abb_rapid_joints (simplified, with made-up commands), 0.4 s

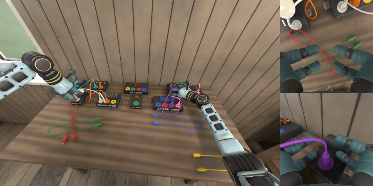R joints 35 21 -19 63 89 -31 25, 727 -177 62, 81 56 -19, 57 -82 2, 36, tips 19 -28 121, 19 24 119, -19 27 121, -19 -27 121. L joints 80 75 -70 101 89 -90 95, 488 378 138, 17 -6 -98, -34 -94 0, 22, tips 19 19 109, 19 -19 109, -19 -19 109, -19 19 109. Torso joints 641. Base. Camera 137 7 527, 73 6 -68, 8 -100 0
T_ROB_R: MoveAbsJ [35.4,20.7,-19.5,63.5,89.4,-31.1,25.3], v10, fine, tool0;
T_ROB_R: g_MoveTo 35.5;
T_ROB_R: Set_thumb [18.6,-27.9,121.0];
T_ROB_R: Set_index [18.6,23.8,119.5];
T_ROB_R: Set_middle [-18.6,27.2,121.0];
T_ROB_R: Set_ring [-18.6,-27.4,120.9];
T_ROB_L: MoveAbsJ [80.0,75.4,-70.3,101.2,88.6,-89.9,95.2], v10, fine, tool0;
T_ROB_L: g_MoveTo 21.9;
T_ROB_L: Set_thumb [18.6,18.9,109.0];
T_ROB_L: Set_index [18.6,-19.2,109.1];
T_ROB_L: Set_middle [-18.6,-18.9,108.9];
T_ROB_L: Set_ring [-18.6,19.3,109.4];
Set_torso [640.6];
Set_base [0.0,0.0,0.0];

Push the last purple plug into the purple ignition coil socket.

T_ROB_R: MoveAbsJ [33.8,22.0,-19.2,66.3,89.0,-31.0,26.7], v30, fine, tool0;
T_ROB_R: g_MoveTo 65.7;
T_ROB_R: Set_thumb [18.6,-41.5,124.2];
T_ROB_R: Set_index [18.6,40.3,124.1];
T_ROB_R: Set_middle [-18.6,45.8,124.2];
T_ROB_R: Set_ring [-18.6,-40.4,124.0];
T_ROB_L: MoveAbsJ [80.0,75.5,-70.3,101.4,88.6,-89.8,95.2], v10, fine, tool0;
T_ROB_L: g_MoveTo 22.1;
T_ROB_L: Set_thumb [18.6,18.3,109.2];
T_ROB_L: Set_index [18.6,-19.9,109.4];
T_ROB_L: Set_middle [-18.6,-18.9,109.3];
T_ROB_L: Set_ring [-18.6,19.6,109.3];
Set_base [0.1,0.1,0.0];
